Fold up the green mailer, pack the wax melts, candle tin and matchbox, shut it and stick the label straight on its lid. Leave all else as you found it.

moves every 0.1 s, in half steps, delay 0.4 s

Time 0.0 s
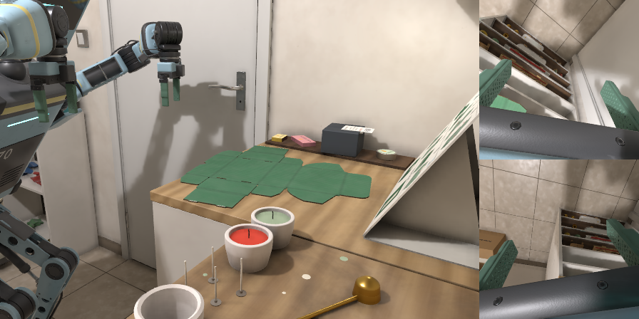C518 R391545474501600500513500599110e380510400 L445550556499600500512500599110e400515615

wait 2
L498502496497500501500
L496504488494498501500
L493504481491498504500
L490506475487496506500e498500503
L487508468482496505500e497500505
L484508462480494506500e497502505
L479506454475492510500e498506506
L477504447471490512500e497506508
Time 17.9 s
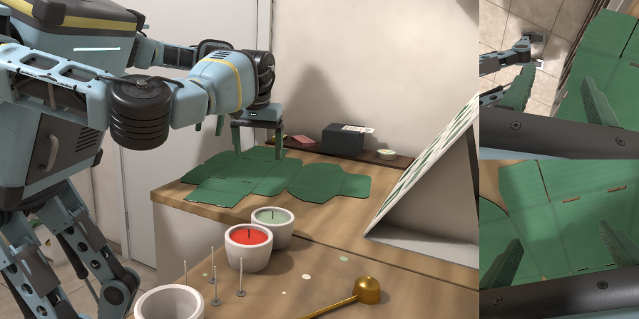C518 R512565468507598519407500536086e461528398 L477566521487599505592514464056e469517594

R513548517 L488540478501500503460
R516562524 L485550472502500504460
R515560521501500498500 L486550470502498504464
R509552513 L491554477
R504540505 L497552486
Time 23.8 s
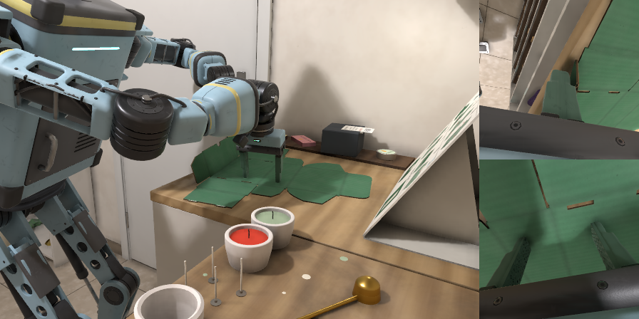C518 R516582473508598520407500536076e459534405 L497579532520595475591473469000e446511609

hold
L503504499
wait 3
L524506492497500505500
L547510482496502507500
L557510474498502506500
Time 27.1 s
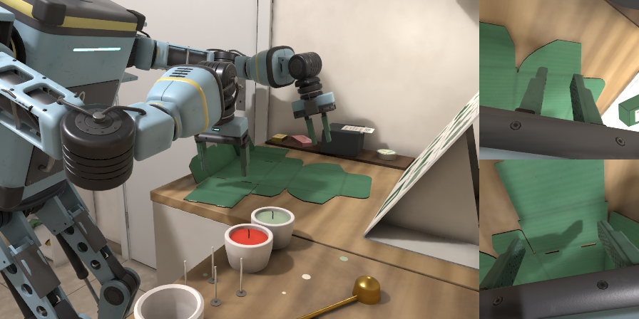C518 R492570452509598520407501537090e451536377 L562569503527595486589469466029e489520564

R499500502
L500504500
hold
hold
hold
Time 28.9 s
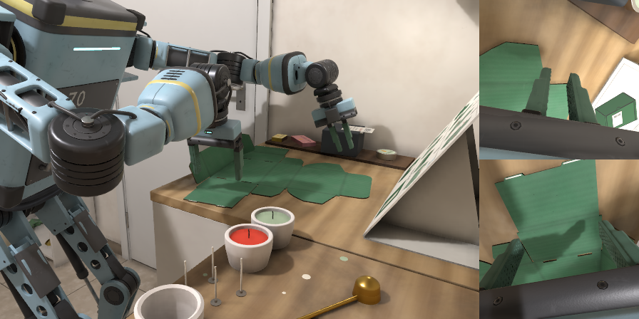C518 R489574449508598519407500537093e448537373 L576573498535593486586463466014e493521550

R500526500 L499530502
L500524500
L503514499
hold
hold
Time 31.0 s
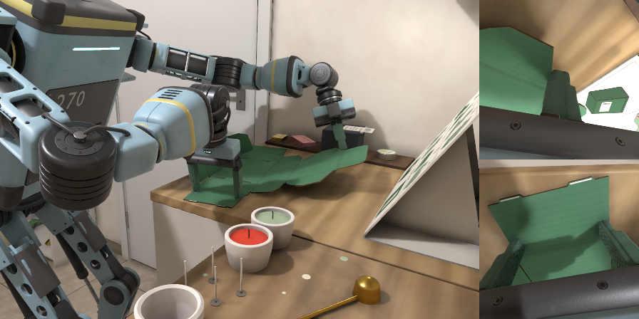C518 R489582448508598519406500535092e445542371 L572570496520586454596474493000e491525554

L497500498500500504500
hold
hold
L482486505502502511500
L467468515505502518500
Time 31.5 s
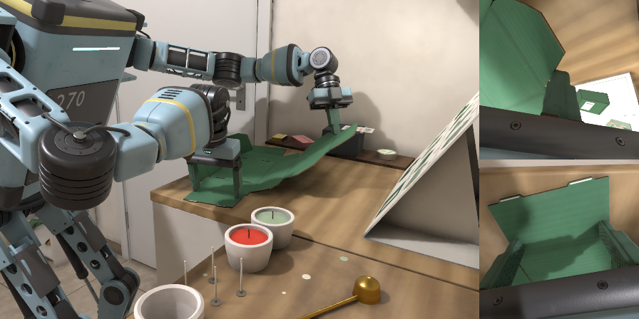C518 R489582448508598519406500535092e445542372 L568562499513587452598496519000e491522556

L454458521508506521500
L445454524508514524500e501468513
L437454524508526524500
L430460524509536520500
L424476523506550513500
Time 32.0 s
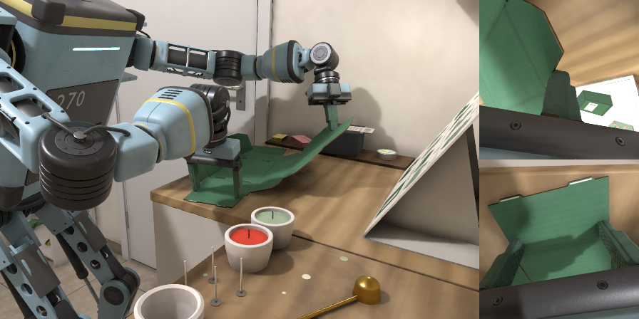C518 R489582448508598519406500535092e445542372 L564558500507588454598502518000e492520557

L423494520500558507500
L435518516493558503500
L445540512491550499500
L447556513494528494500e471532553
L442562518495506490500e455530578
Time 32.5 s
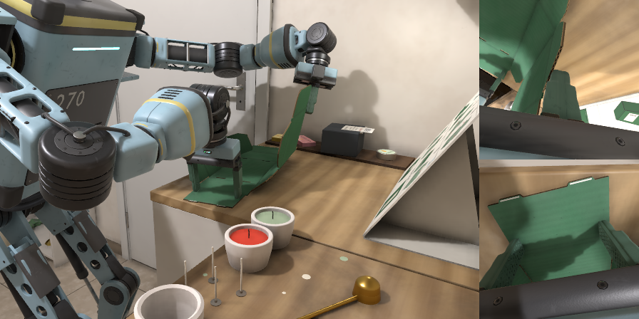C518 R489582448508598520406500535092e445542372 L547547506480590462598518492000e491514561

L439558521492492483500
L439550521491488477500
L445546520494492484500
L454544516495496492500
L465540514
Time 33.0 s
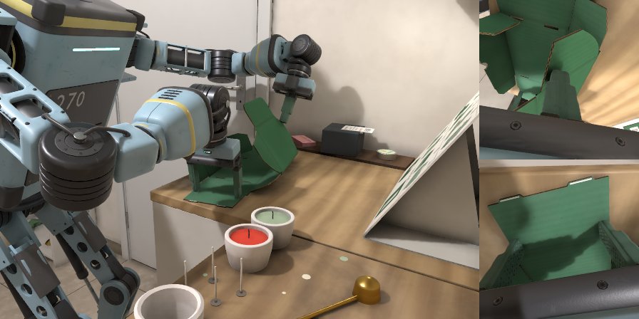C518 R489582448508598520406500535092e445542372 L530557511472590467590514460000e484521573

L477530509
L506504499
L534478488
L561464479
L580466475497498501500
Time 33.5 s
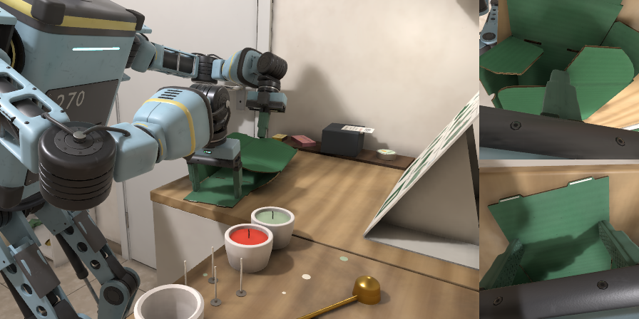C518 R489582448508598520406500535092e445542372 L516568515485591460594500465000e470525591

L595478484497494498500
L602492500497486498500
L598510522497470501500
L590532541498454503500e507500488
L575552554497442508500e491506511
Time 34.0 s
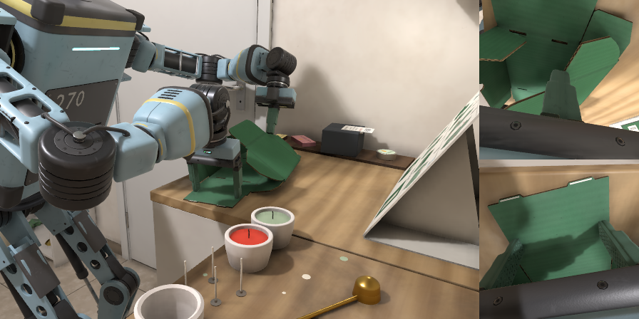C518 R489582448508598520406500535092e445542372 L525563512485590459594500465000e476525584

L557560560498436511500
L538556552498442511500
L530544538497452508500
L519514519498472503500
hold
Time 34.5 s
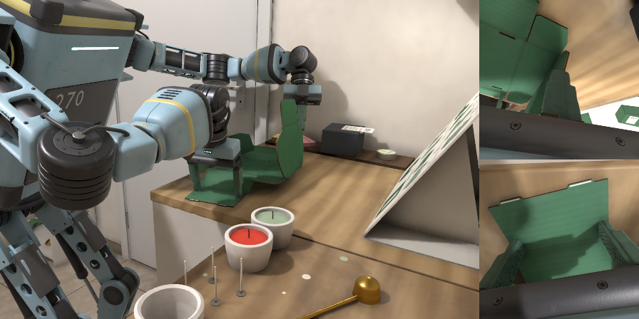C518 R489582448508598521407501536092e445542372 L548563518497588452600501495000e481524577

L503500499
hold
hold
hold
L504502498
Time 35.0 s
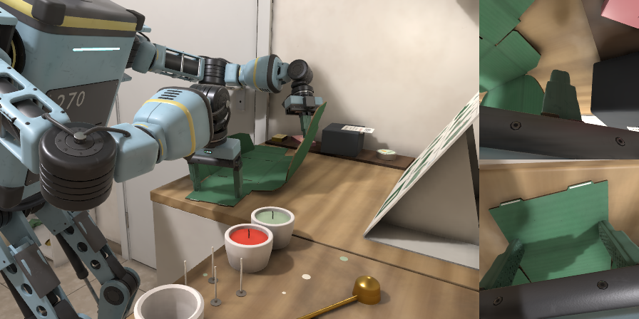C518 R489582448508598520407500536092e445542372 L553572527508587451596508528000e478527581

hold
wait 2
R497530493 L505492492509516496512
R497532493 L507484485516534494530
R497534493 L509478478521550492500
L512478474525558490539
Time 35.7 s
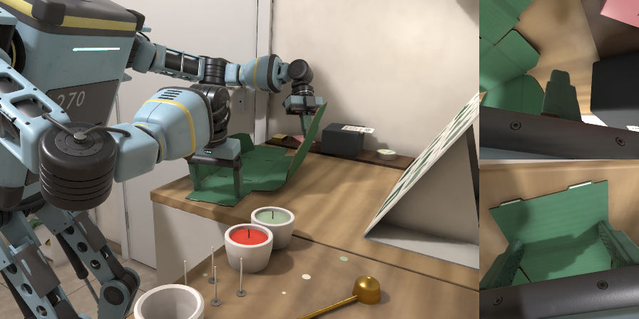C518 R489582448508598520407500536092e445542372 L554571527508587451596507528000e478527581

L514482464524560492500
L512490455521556497515
L501496446515540498500
L489498443508522498489e514490466
L482500451e507496488
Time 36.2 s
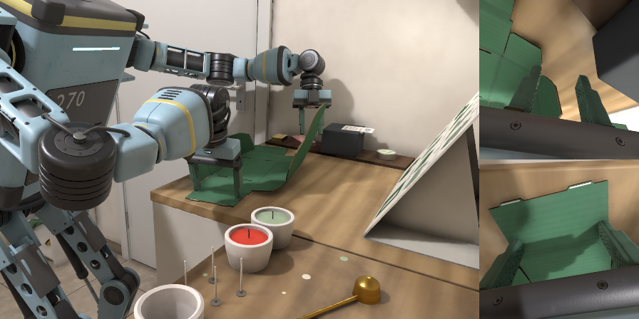C518 R489582448508598521407500536092e445542372 L555566522498594465599499490050e485523571

L481500462502500501466
L481502481
L483498497500500500467
L482500505
L484500506
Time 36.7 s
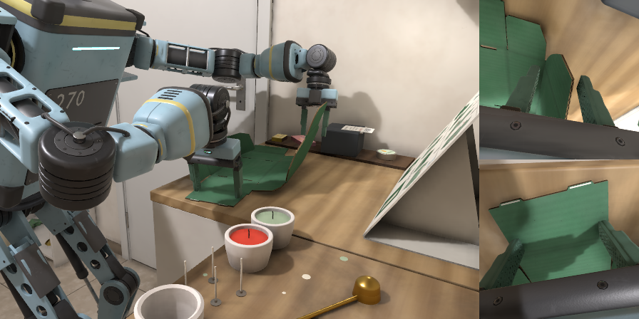C518 R489582448508597521407500536092e445542372 L553565509491597476594500465040e491519559

L496498502
L497502501498500499500
L490496505494500484500
L477486509489500469500
L467476515486500465500
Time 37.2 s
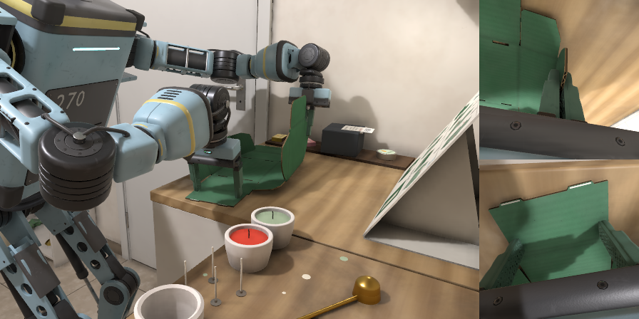C518 R489582448509598520407500536092e445542372 L548564508491597476594499465002e490520563

L463472514486500465500
L460472515489500472500
L460470515493502481500
L460472515
L462474511500502504500
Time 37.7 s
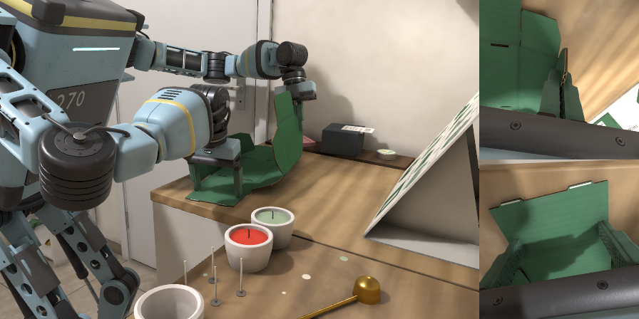C518 R489582448508598520407500536092e445542372 L543560510513594468591475467002e482522577

L475486506
L490496501
hold
hold
L478494505504502512500
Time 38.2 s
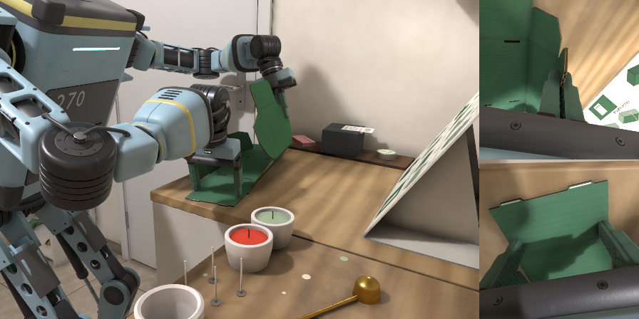C518 R489582448508598520406501535092e445542372 L533553514526590464587462468002e471520591

L454490513507500519500
L442496518507500523500
L439510521507500523500
L443524519
L453532515502502508500
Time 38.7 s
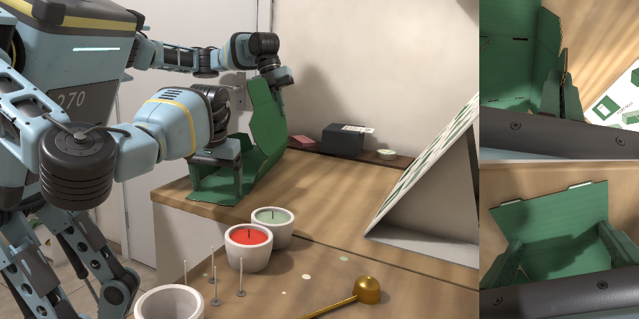C518 R489582448508598520406500535092e445542372 L530551515522591465588466468002e470519592

L466532509501502503500
L481524504499502502500
L506504494502502508500e513496491
L530486486505502515500
L548480481508502521500
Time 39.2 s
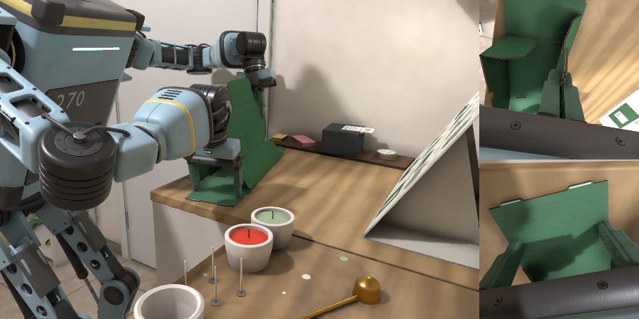C518 R489582448508598520406501535092e445542372 L516554520515594468591475468002e464517598

L552484478508500524500
L552488478508500524500
L548492481508500524523
L541498483507500523500
L536500487505500522530
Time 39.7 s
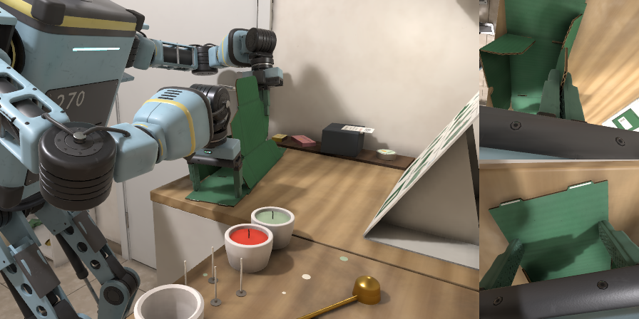C518 R489582448508598521406500535092e445542372 L521552519504596472593486466002e469517593

L540502504503500521500
L545502522501498522506
L549506535498496522500e521484463
L552512542495492518486e516478470
L550534537490472505500e502496501
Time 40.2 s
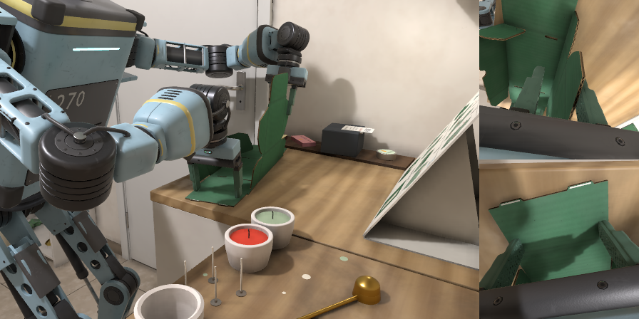C518 R489582448508598521406501535092e445542372 L531550515483596478594508466038e483516577

L551558525484450495469
L547574520484436488500
L544574516484432485485
L537566512485438483500
L531552510487450487500
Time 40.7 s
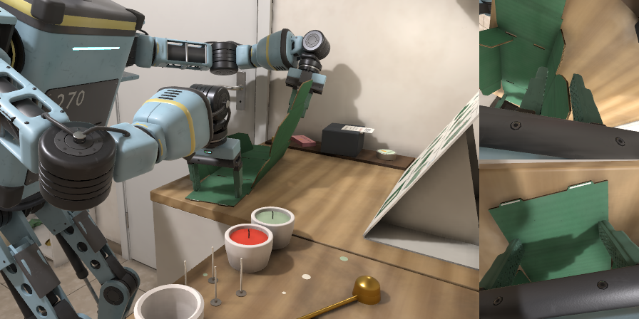C518 R489582448508597521406501535092e445542372 L544555525475592469596519479022e488514569

L518530505493472493500
L509510501498490496500
L504502498
hold
hold
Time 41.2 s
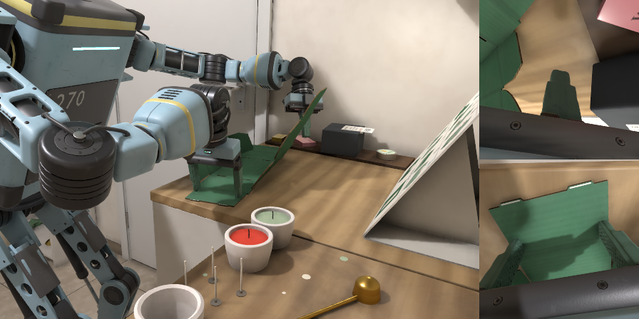C518 R489582448508598520406501535092e445542372 L553571529507587452596508528000e478524581

hold
hold
L504504498
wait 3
L498512499493486512500
L494522498485472524500
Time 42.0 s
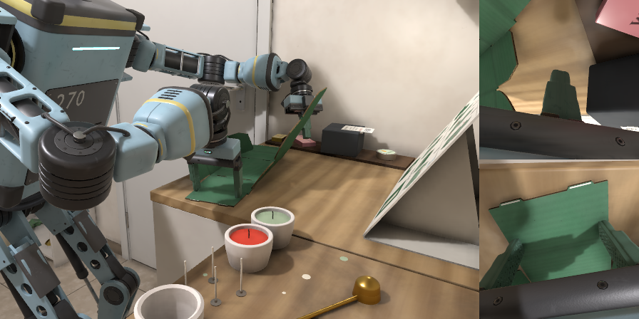C518 R489582448508598520406501535092e445542372 L553571529509587452595507530000e477524583

L491530499481460533500e492512505
L487532494478454538500e487514509
L479528477474452538500e481518514
L468522461471454534500
L455514459478456531500
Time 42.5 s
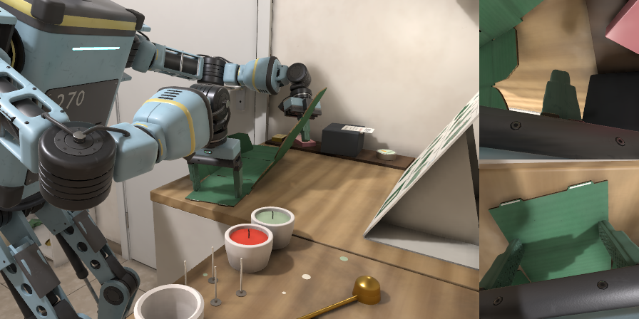C518 R489582448508598520406501535092e445542372 L552574529506584447589520542000e477526583

L444510472489458529500
L441504484507460523500
L434506489526468519500
L432508483543480506500
L441508484555490495500
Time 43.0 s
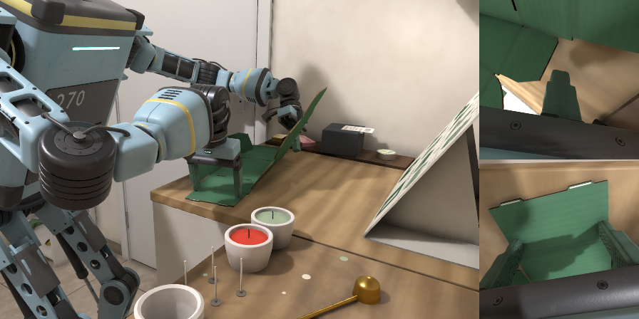C518 R489582448508598520406501535092e445542372 L543580521508574433553554565000e471530588

L449510475554496489500
L461506468547498485500
L472506459540500482500
L483506452533500481500
L499504450517498480500e537514457
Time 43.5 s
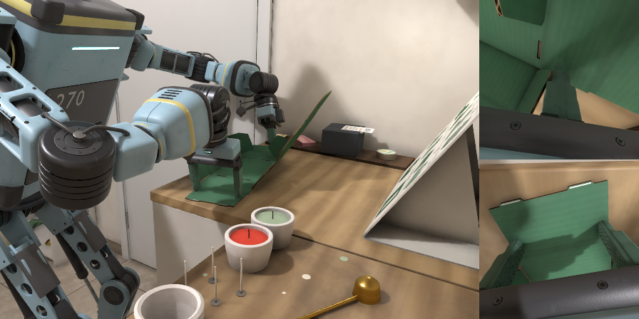C518 R489582448508598520406500535092e445542372 L526580519516591462533531589000e465523596

L514502452505500482500
L523502460498500485500
L524498470496500491500
L499488490500500500500
R498530496499502502497 L473470509503500507510
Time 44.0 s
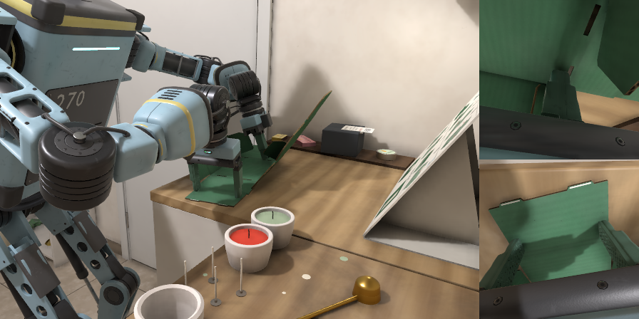C518 R489582448508598521406501535092e445542372 L521582508533594488534501594000e474526586

R499508502499500502500 L459456524504500512509
R501482510499500502491 L461442528506502516520
R497450524499498502500 L480430525508502521500
R494422536497496501490 L502426523510500530526
R486420545 L534448517513500539500
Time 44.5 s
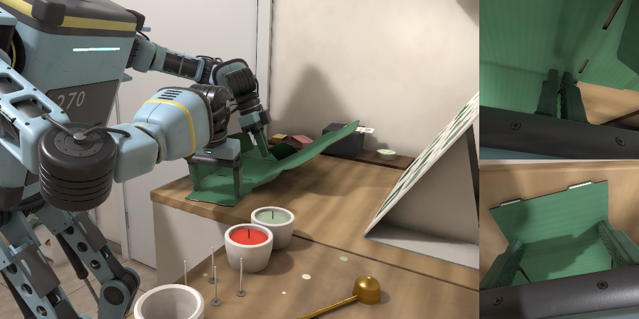C518 R489582448508598520407500536092e445542372 L520577505535593488534500594010e476527583

R479426555496500502495e539458546 L560474507517500544507e554476430
R478444572496500502500e543454560 L567488502517500544500
R480462591497500501497e541450573 L560488502515500540500
R482482607e535464586 L538492503509500527500
R484498611 Le512488477
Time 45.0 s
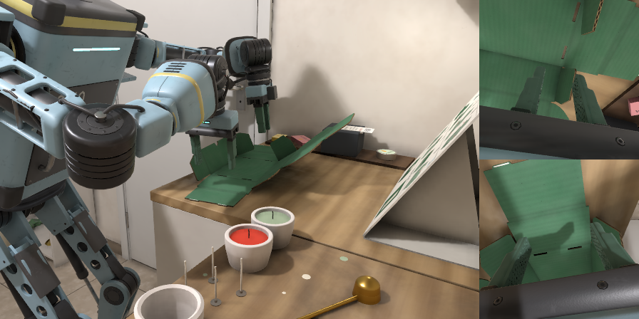C518 R487566457507598519406500534069e451536378 L521561510509600496534500594041e479519582

R489528588500500500500
R495556556500500500484 L501500503501500498500
R503572525
R507566507500500500473 L501502498
R511544498502500501500
